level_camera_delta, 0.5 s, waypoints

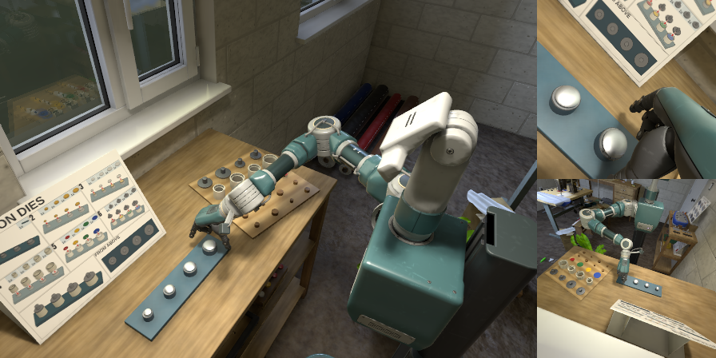R -124 834 690, 0 100 -1, -96 0 30, 69, tips 16 -10 124, 15 104 124, 7 43 74, -10 40 66, -21 40 59. Base. Camera 889, 4 65 76, 100 -6 0

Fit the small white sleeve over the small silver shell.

R500486509500500500488t500510501i500487501m500501499r500500500l499500499 B500500500
